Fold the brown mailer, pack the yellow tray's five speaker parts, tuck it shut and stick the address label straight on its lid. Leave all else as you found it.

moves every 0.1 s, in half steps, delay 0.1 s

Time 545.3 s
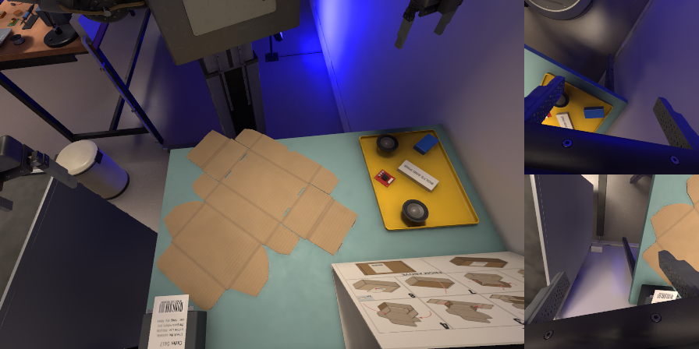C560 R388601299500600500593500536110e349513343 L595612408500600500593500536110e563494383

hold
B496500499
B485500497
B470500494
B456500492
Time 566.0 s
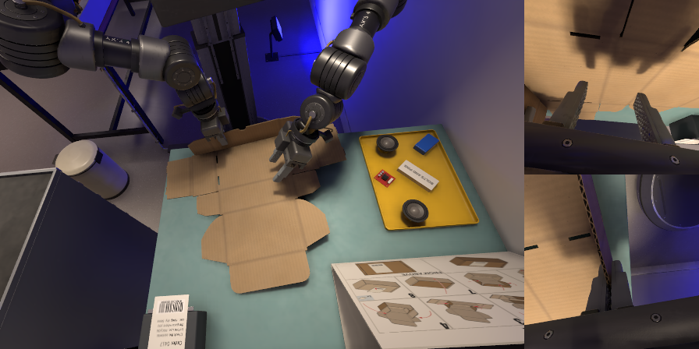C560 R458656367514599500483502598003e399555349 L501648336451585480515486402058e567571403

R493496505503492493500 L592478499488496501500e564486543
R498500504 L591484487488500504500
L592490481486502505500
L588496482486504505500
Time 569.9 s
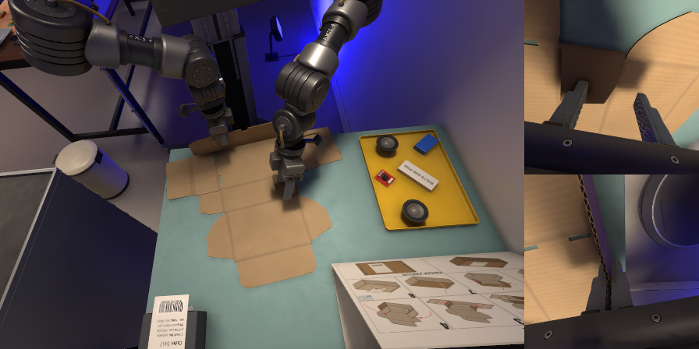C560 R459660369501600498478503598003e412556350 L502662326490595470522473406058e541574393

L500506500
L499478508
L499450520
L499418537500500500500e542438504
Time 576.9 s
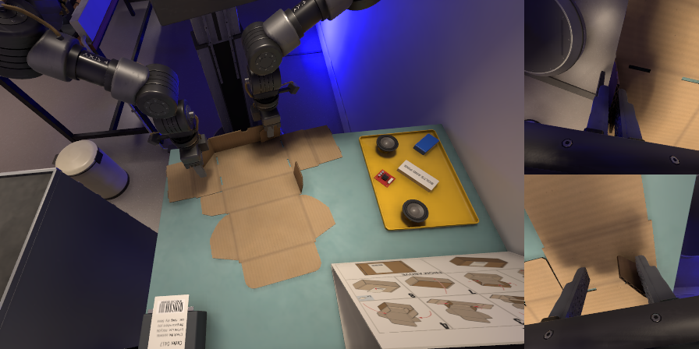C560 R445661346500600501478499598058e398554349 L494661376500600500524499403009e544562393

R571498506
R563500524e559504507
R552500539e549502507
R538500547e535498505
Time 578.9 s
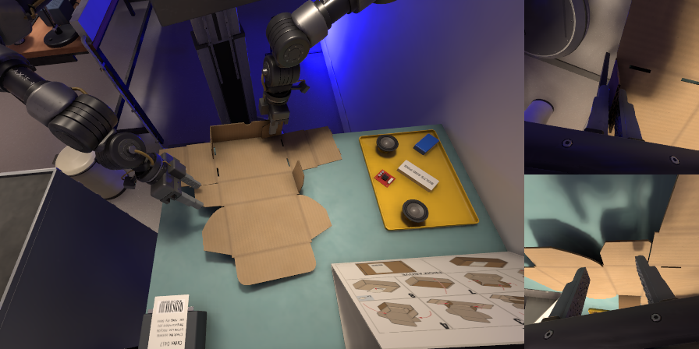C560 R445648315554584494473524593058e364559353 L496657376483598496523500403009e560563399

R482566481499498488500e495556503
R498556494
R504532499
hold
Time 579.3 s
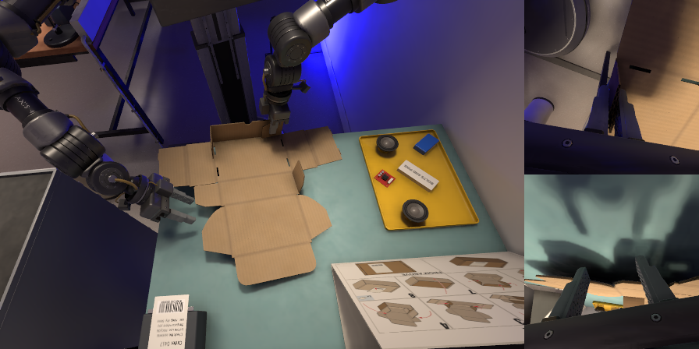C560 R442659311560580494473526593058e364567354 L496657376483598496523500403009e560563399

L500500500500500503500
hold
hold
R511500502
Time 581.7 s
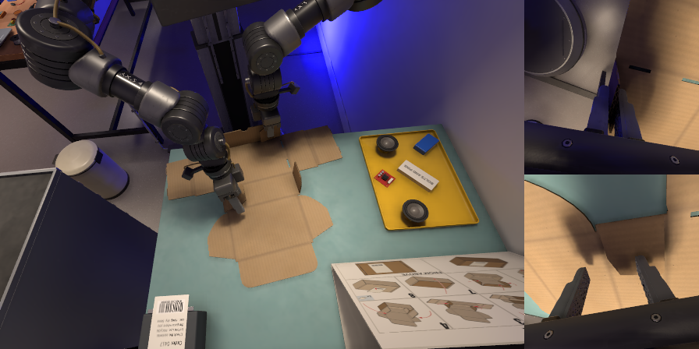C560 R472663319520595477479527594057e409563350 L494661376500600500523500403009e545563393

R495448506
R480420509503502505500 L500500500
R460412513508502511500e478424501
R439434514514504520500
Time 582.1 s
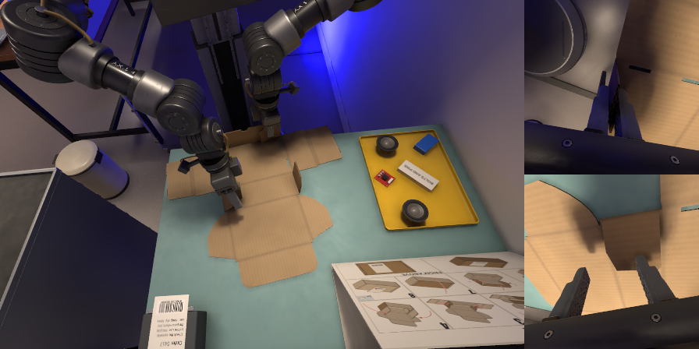C560 R469653320518596478479526594058e405553349 L494661376500600500523500403009e545563393

R428466512517504527500
R443490509516504523500
R472498505
hold
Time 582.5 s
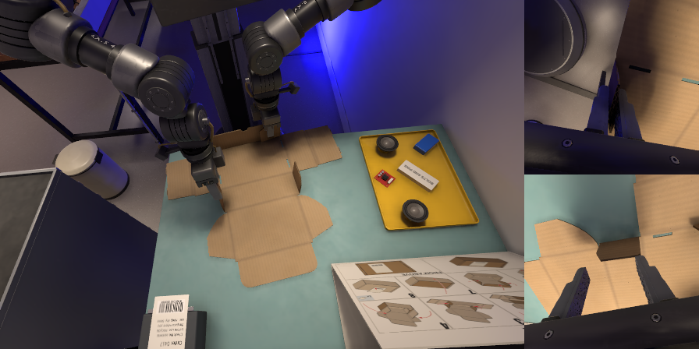C560 R458646322504599486478514597058e405547350 L494661376500600500523500403009e545563393

L500500500500500500500
R500500500
hold
R501502494500500500531 L500500497
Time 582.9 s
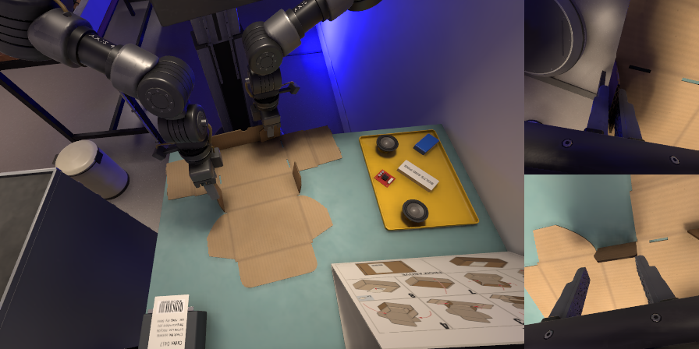C560 R458646323503599487478513597058e405547350 L494660376500600500523500403009e545563393

R502504486 L502500489
R501506477 L501502480
R502510474 L500504476502500499500
R501516477 L501506477500498497500
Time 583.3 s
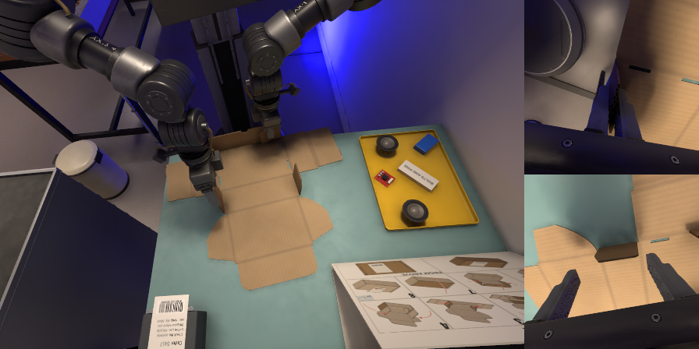C560 R458647320503599487478513597089e406549350 L494661373500600500523500403009e544563392

R501524487 L502508486502492496500
R501532494 L502512496501488494500
R500544500 L503514500501484494500
R499552498 L503516500501482494500
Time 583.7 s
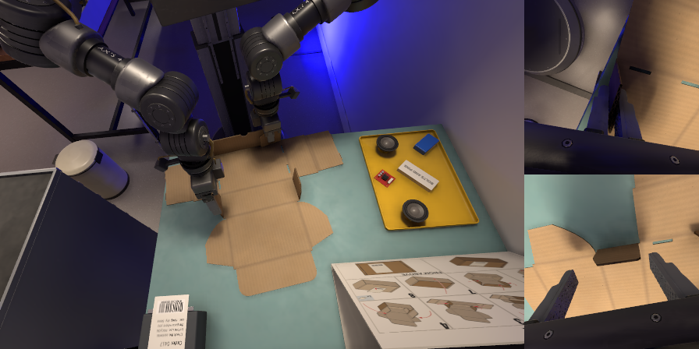C560 R458652318503599487478513597089e408553350 L494661371502600500528500404009e542563392

R500554497 L502516499502484496500
R500544500497500500500 L502516499500486497500
R499526516492500499500e490506497 L502516499500488497500
R495506523483500497500 L502518499500488497500
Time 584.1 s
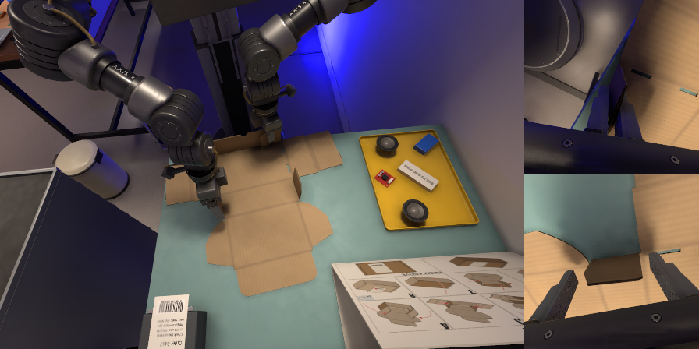C560 R458661318503599486478515597089e408559350 L494661371503600501537499407009e541564392

R493496522471500494500 L502516499500490497500
R495494521465500493500 L502516499500490500500
R499486523470500492500
R500478527488498496500
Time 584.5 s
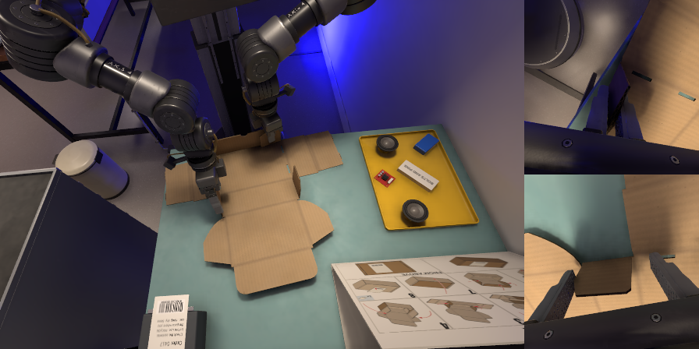C560 R457660322507594466480534592090e403557349 L494661371504600501541500409010e541564392

R497468534518498504500
R494466533536500509500
R498476521529500506500
hold
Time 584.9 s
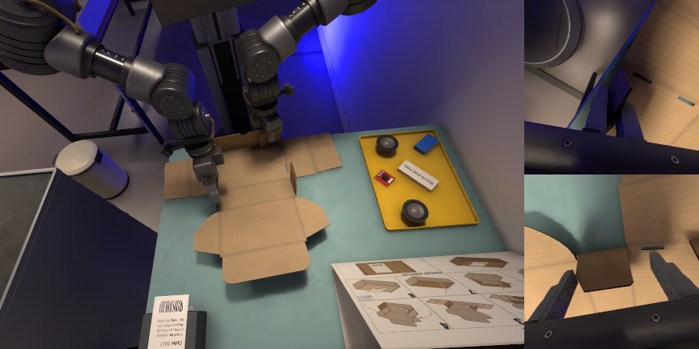C560 R456654328506597476479525595090e402552349 L494661372503600502541500409012e541564392

hold
R498504501 L502514496499496498500
hold
R497504500504500502508
R491502484515504504500 L500512497497508502500
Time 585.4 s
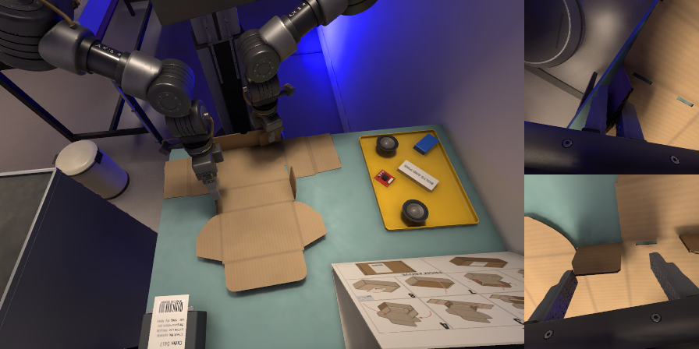C560 R456653328505597478478523595090e402552349 L494661372503600502541500409011e541564392

R482500468528510505500 L499510498497522507500e511498502
R486506456533512506500e523508501 L497506500499530508500
R496522459529510506500e547522504 L498504501502528506500
R505542472520506503500 L500502503501520502500
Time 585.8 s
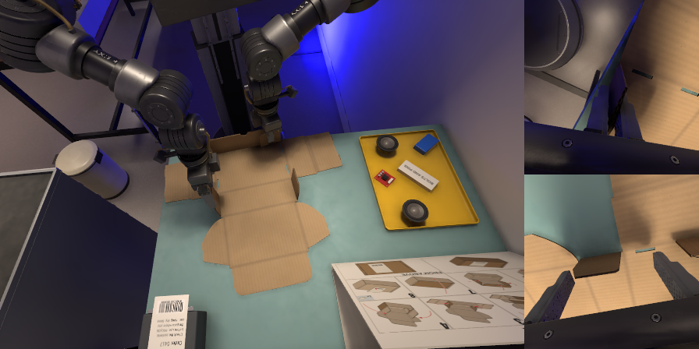C560 R454654323501600495483506598098e407554349 L494661371500600500527500404009e543563392

R504558488 L500498503501514502500
R499558496 L500498503500510500500
R497550500
R500538500
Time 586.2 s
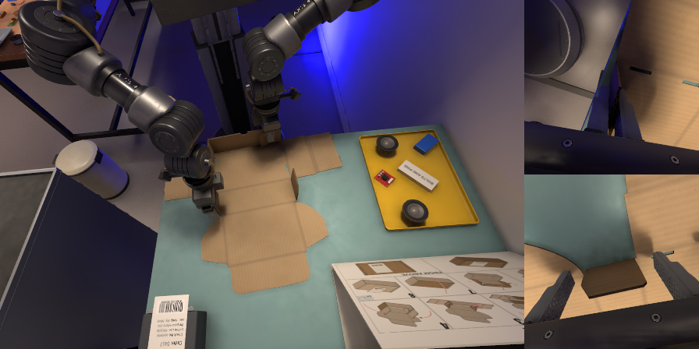C560 R454664320500600501485499599098e411563350 L494661371500600499519500402009e543562392

R501526502
R501514502
R501514502 L500502500503500500500
hold
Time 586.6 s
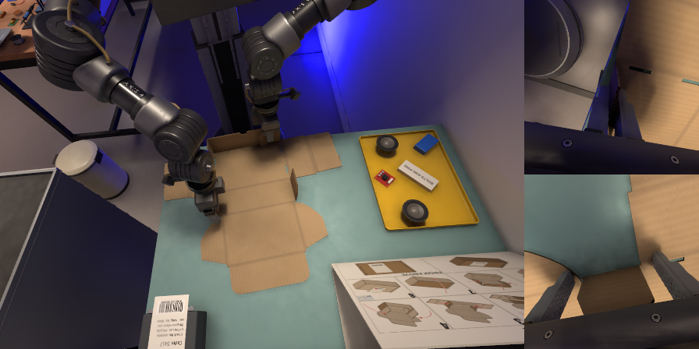C560 R454667320500600500485500599097e412564350 L494661372500600499518499402008e543562392

hold
L500500500503500500516
hold
hold
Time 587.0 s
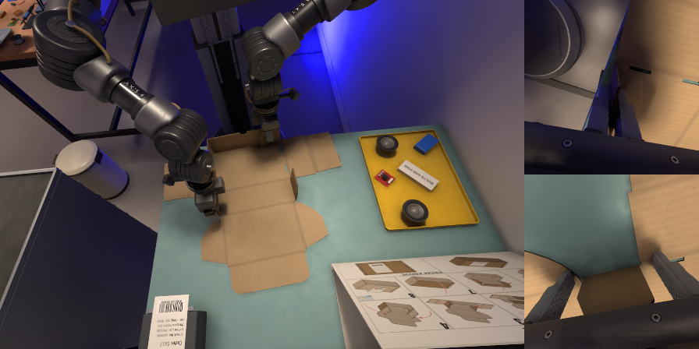C560 R454667320500600500485500599097e412564350 L494661372500600500518500402017e543562392

hold
L500500497500500500497
L494500492
L487498485500502500500
L472498481
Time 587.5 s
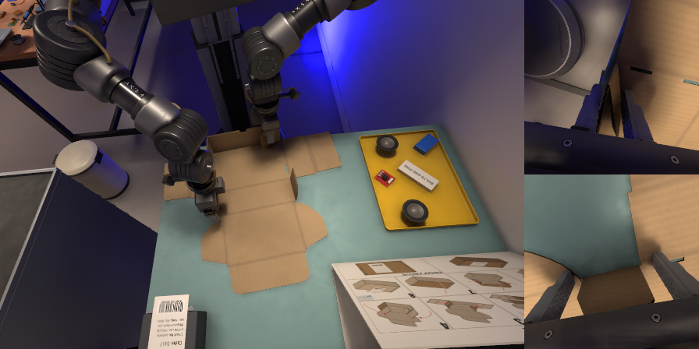C560 R454667320500600500485500599097e412565350 L493661372500600500518500402023e542562392

L457500481
L447502484
L446502487
L454500491
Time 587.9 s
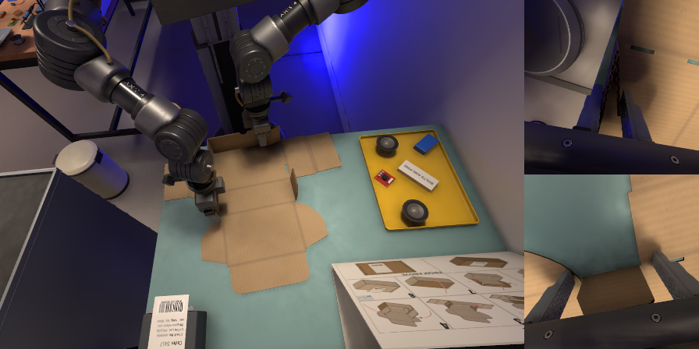C560 R454667320500600500485500599097e412565350 L485661369500600500517500402023e533563390

L462500495
L476502500
L486502508
hold
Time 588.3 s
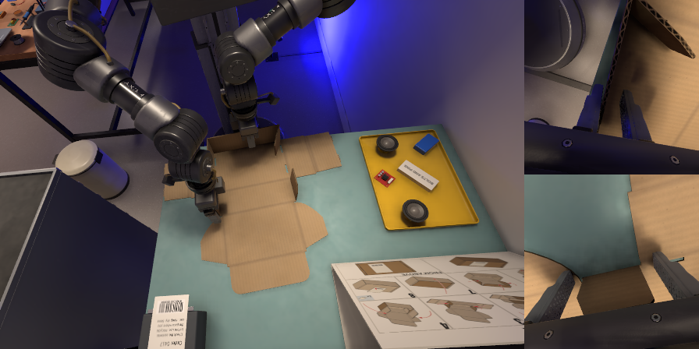C560 R454667320500600500485500599097e412565350 L479660369500600500517500402022e528564389

hold
hold
hold
hold
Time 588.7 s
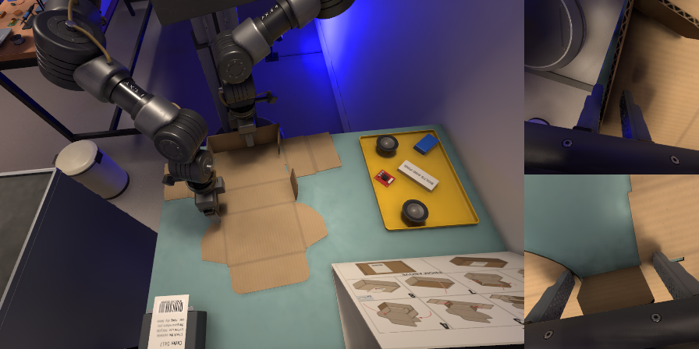C560 R454667320500600500485500599097e412565350 L478660370500600500517500402022e528564389

L500502497
L502504496
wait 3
L500502497501500502478
hold
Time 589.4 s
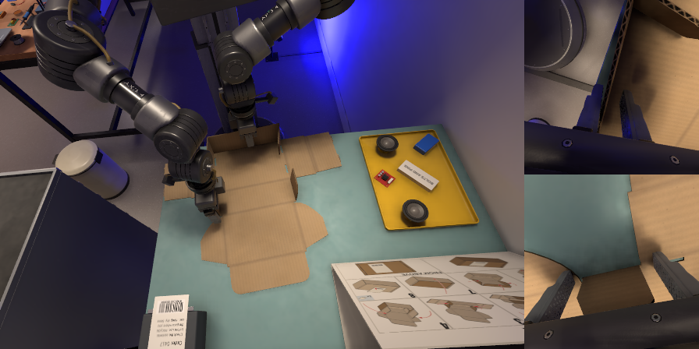C560 R454667320500600500485500599097e412565350 L478661369500600500517500402023e529564389

hold
hold
hold
hold
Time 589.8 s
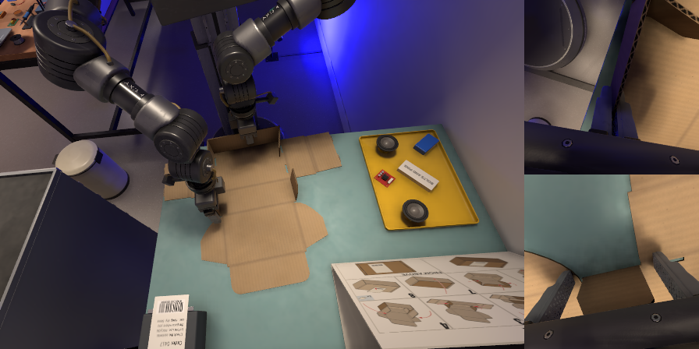C560 R454667320500600500485500599097e412565350 L478661370499600500517500402003e529564390

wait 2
R506500501500498500491 L502504496
R507484500497496500500 L502508496500498497500
R507470500486496498500 L502510496500496497500
R500462503472498495500 L500514500502496499500
R496472515472498495500e455466492 L500514500500494500500
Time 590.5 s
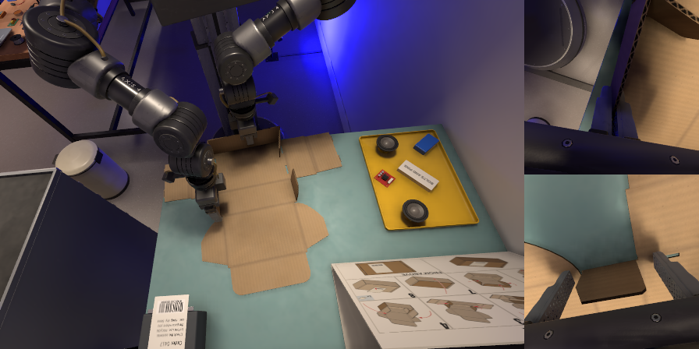C560 R455663320501600491483509598098e408560349 L478661369500600500518500402003e528564389

R496488522477500495500e468476496 L500516500500494500500
R498498521472500495500 L500516500502492499500
R497498520467500494500 L502516499502492499500
R497494524469498495500
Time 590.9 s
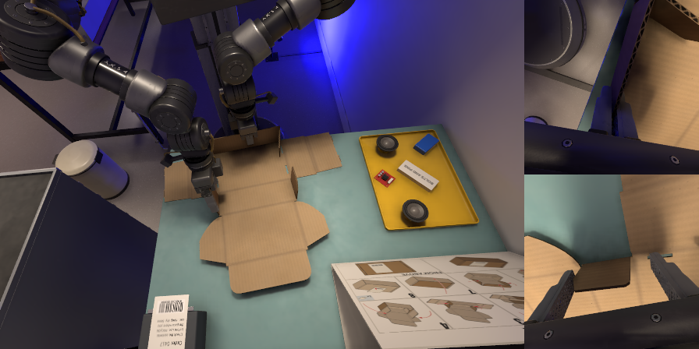C560 R455659323505595469484531594091e402556349 L478661369500600500521500402003e528564389

R496488530483498497500
R495478538512500504500
R496468542540500508500
R495464545557500511500
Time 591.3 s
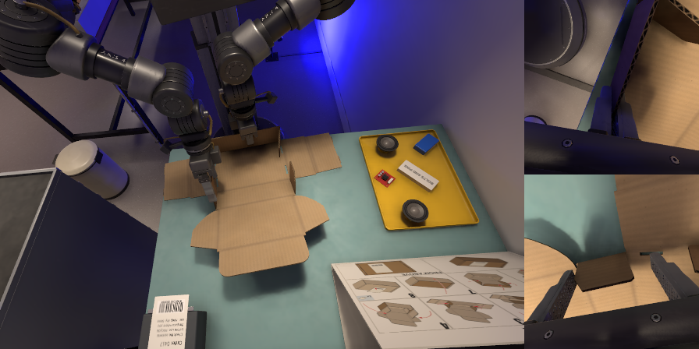C560 R454655329505595471484530594091e401553349 L478661369500600500522500402004e528564389

R494468543556498510500
R495482531539500507500
R497496517520500503500
hold
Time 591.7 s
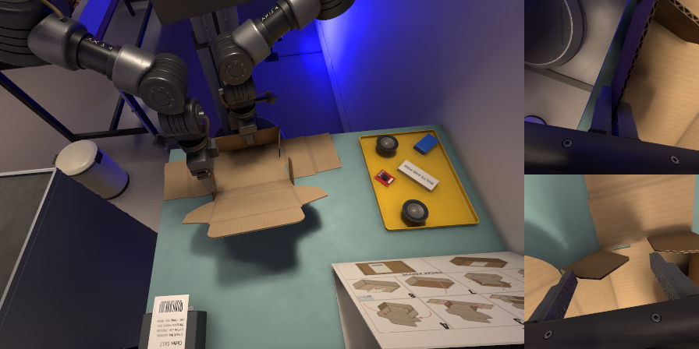C560 R453649335501600495483505598090e401549349 L478661369500600500522500402004e528564390

R500506503
hold
R498506511506500501500
R496502525508500501500e501492502
R494500536511500502500e498494501
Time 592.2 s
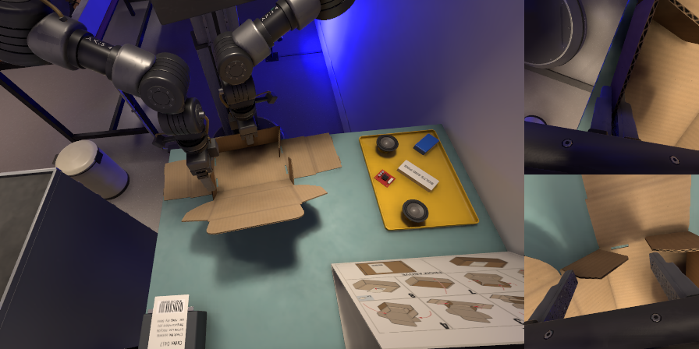C560 R453649336501600496483505599090e401549349 L478661369500600500522500402004e528564389

R494504543e496496501
R494510543e494506499
R494514541
R495518535507500503500
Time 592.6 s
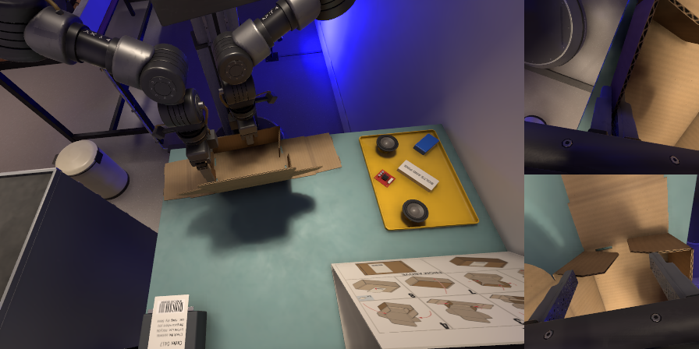C560 R452648343501600498484502599089e399548349 L478661369500600500522500402004e528564389

R497520527
R498518518 L500512497500500500500
L502508496500506500500
L502506496503508500500
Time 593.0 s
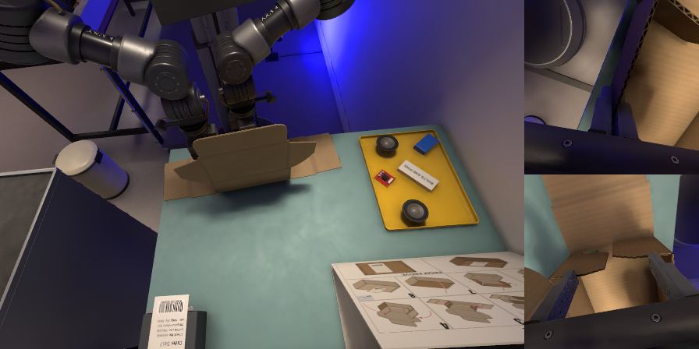C560 R452650347500600499484501599087e400549349 L478661369500600499521499402003e528564389

L502504496503506500500
hold
hold
L500502497500500500500
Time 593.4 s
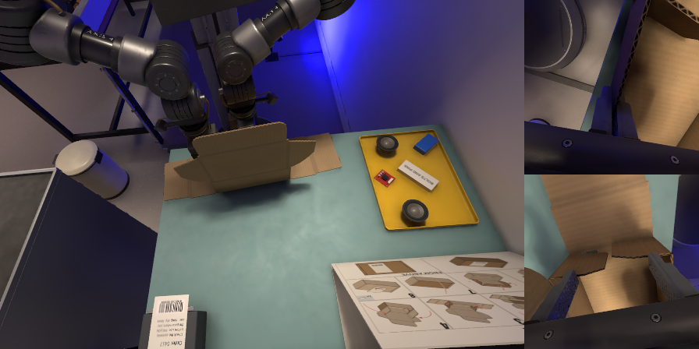C560 R452650347500600499484501599087e400549349 L478661369500600500517500401003e528564389

hold
hold
R499514506504500499500
L500502497503500500540
L500502497503500500540
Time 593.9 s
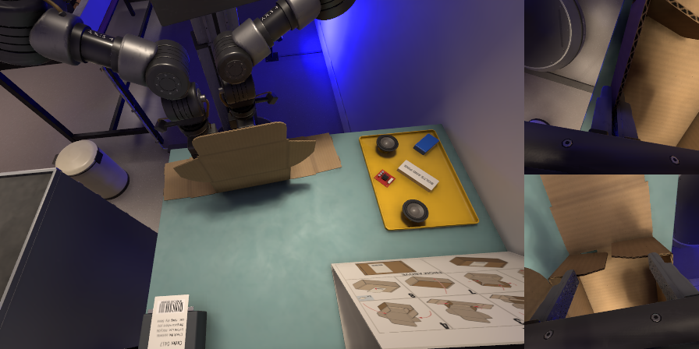C560 R452650347500600499484501599087e399549349 L478661369500600500517499401003e528564389

L502502499500500500540
L500500500500500500533
L500500500
hold
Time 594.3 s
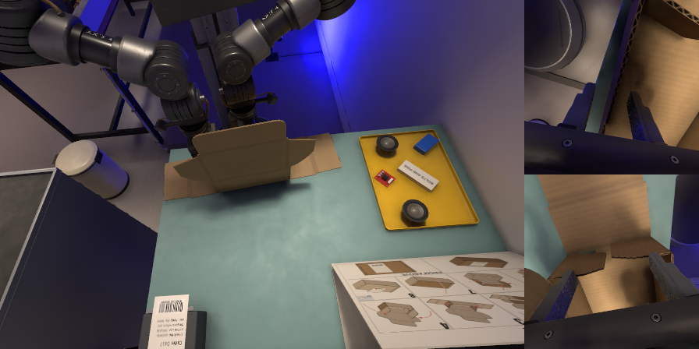C560 R452650348500600501484499599089e399549349 L478661369500600500517500401049e528564389

L502500499
L506482498
L512456496500502500500
L527436490497522495500
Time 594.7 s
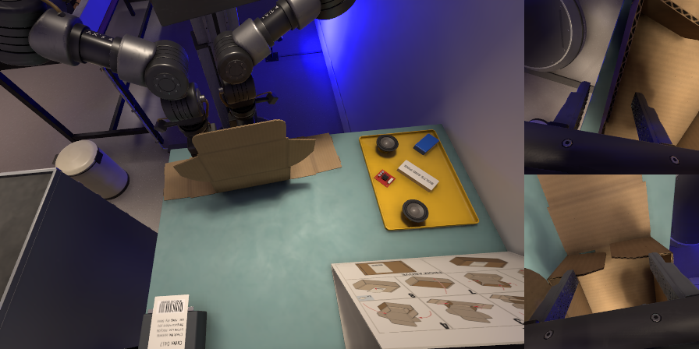C560 R452650348500600501484499599088e399549349 L479659369500600500517500401052e530561390

L543430484492548489500
L553440482487570482500
L556454482485578479500
L554474483487582478500e513448508
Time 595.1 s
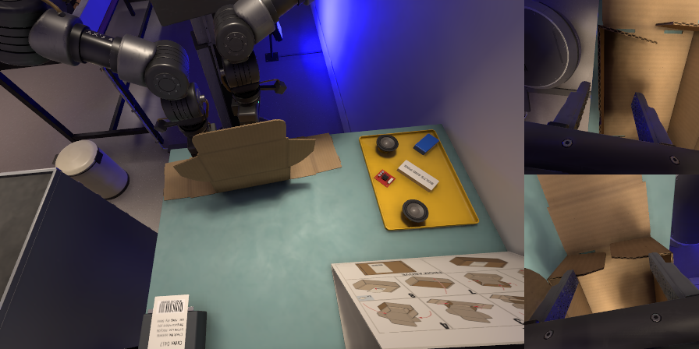C560 R452650348500600501484499599088e399549349 L487646367507599492483494402052e533549391

L550486484487584478500e513458508
L547496486487584478500e519466509
L544498486485584479500e524474510
L540504484485582479500e531484510
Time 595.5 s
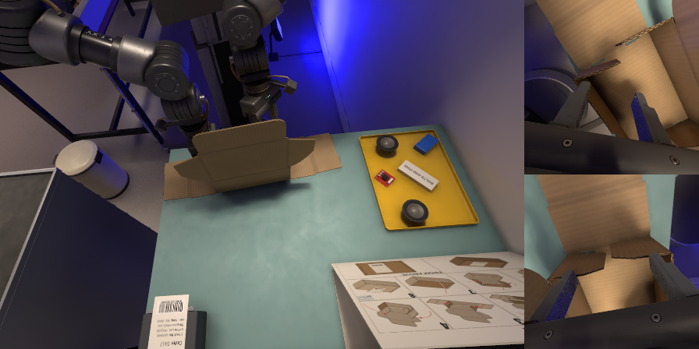C560 R452650348500600501484499599088e399549349 L497643364513596477432492427052e537542392

L536510482485582479500e536496509
L527534476487572482500e530520504
L519560467490560485500
L511572463493538490500e525574497
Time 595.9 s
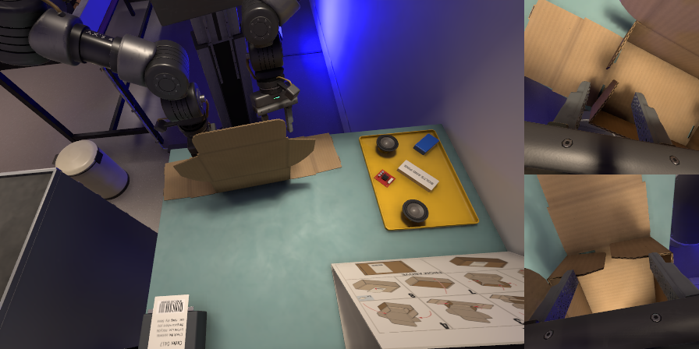C560 R452650348500600501484499599089e399549349 L503647360509592462404498472052e543544393

L510570466e524580500
L511562470
L511554475
L507536483
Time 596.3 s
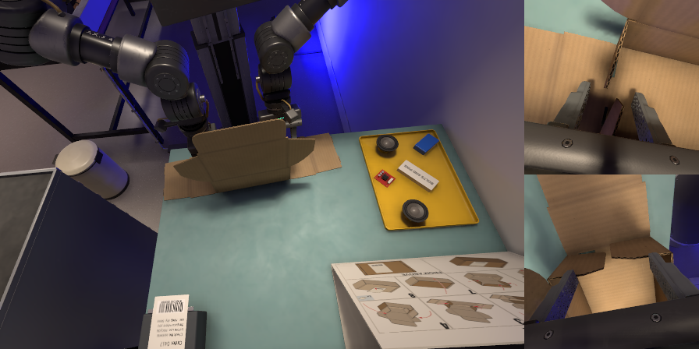C560 R452650348500600501484499599088e399549349 L505660354507591459401501484052e546557393

hold
hold
hold
L499502498
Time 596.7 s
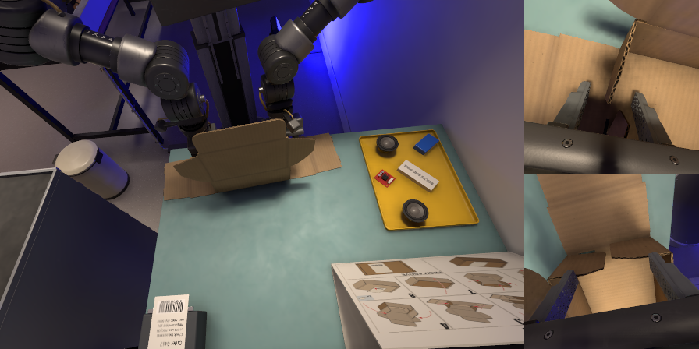C560 R452650348500600501484499599088e399549349 L506663353507591458401501484052e546559393

L499502498500500500460
L499502498500500500460
L500502500501500502460
L502502499501500502460
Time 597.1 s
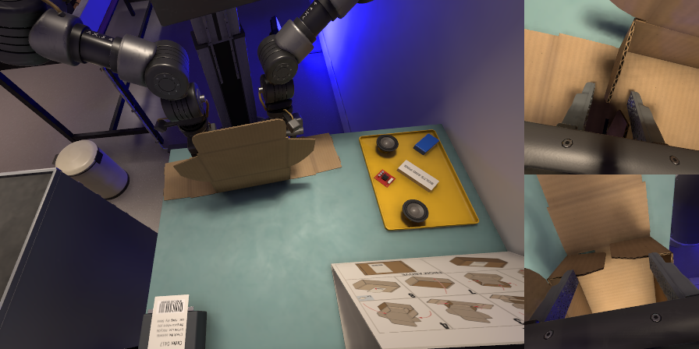C560 R452650348500600501484499599088e399549349 L505663353507591458401500484027e546559393

hold
hold
hold
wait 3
R487492509500496500464
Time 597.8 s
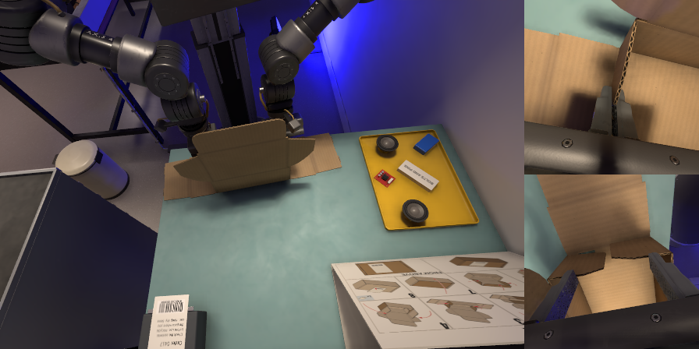C560 R452650348500600501484499599088e399549349 L505663353507591459401500484003e546559393

R473472517500490500500
R452468515500468500500
R438478510500448500500
R429492504500436500500
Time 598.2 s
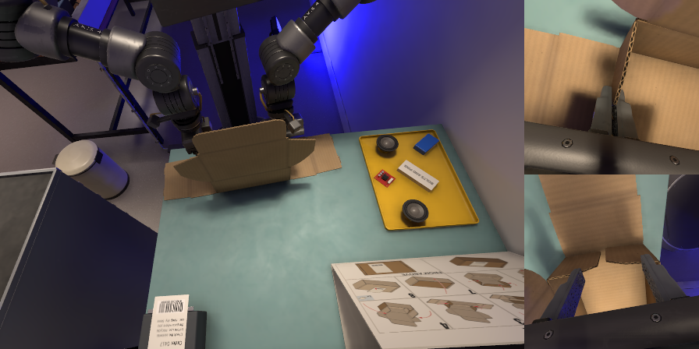C560 R445645350500600501470499596056e391545350 L506663353507591459401500484003e546559393

R430498501500432500500e439484507 L500500500
R434494500499432498500e441480510 L500496500500500503500
R440484501495434496500 L500490500497500507500
R447476498492438489500 L503484500498500511500
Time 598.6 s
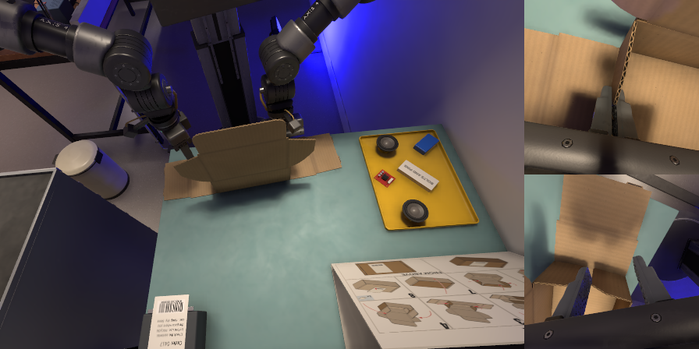C560 R432644351501600500431501573052e378541352 L506663353506591459401499484003e548559394

R453476499489444481500 L503482500498500514500
R456474497490446475500 L503480500498500514500
R456472497490448473500 L500480500496500515500
R458468496492448471500e367528558 L500480500496500515500
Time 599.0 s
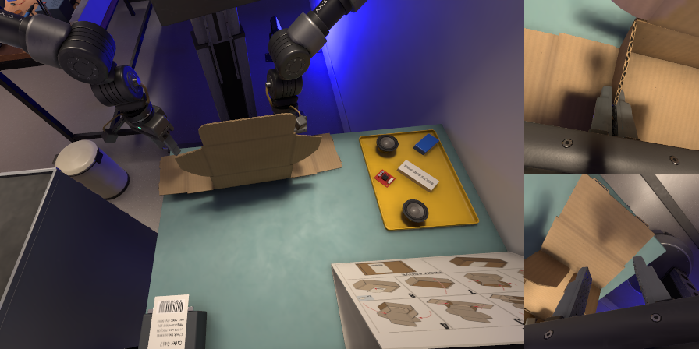C560 R423639350515599495410515541052e356540358 L506660353498590457402491484003e555557396

R456468500494448470500 L503482500499500516500
R453472499495446469500 L503482500498500514500
R450484499494448467500 L501484502498500511500
R446516499497454468500
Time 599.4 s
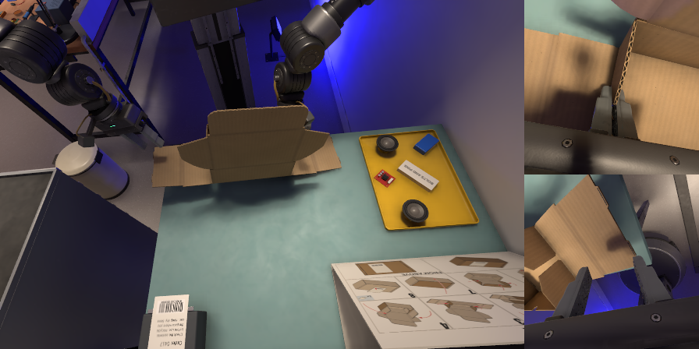C560 R414633350535594500407535507052e333547372 L506656353490589456403481484003e562556400

R442550497499462471500 L500498500500500503500
R448576495499476481500
R461584493
R482580498
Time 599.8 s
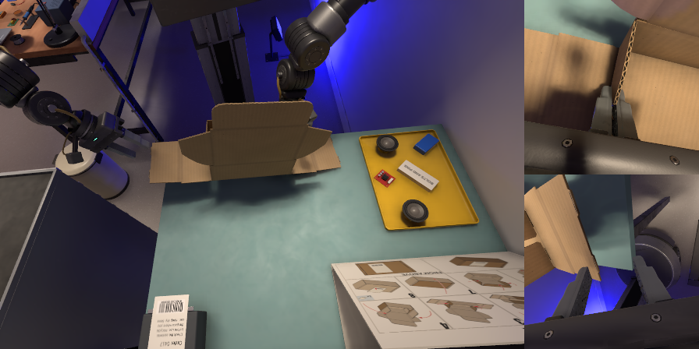C560 R403643349549587508415550486052e325556378 L506655353489589456403479484003e563557400

R496568501
R504542502
L500498500
hold
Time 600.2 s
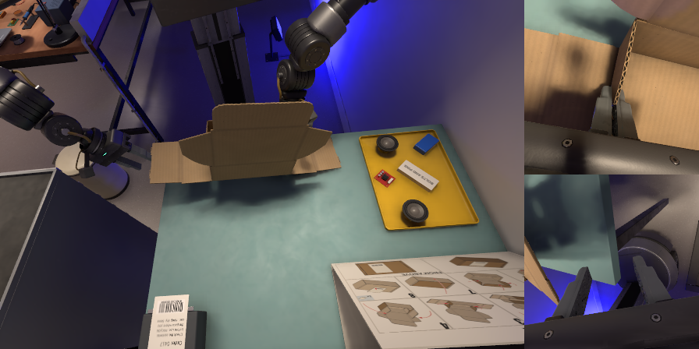C560 R402654349549587508415550486052e327560377 L507656353488589456403479484003e563557400

hold
hold
hold
hold
R500498500 L500500503
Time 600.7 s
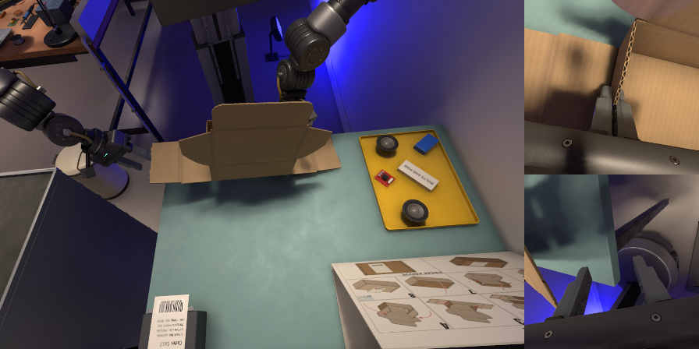C560 R402654349549587508414550486052e326560377 L506655353488589456403479484003e563556400

L498498504
hold
hold
L500500500
hold
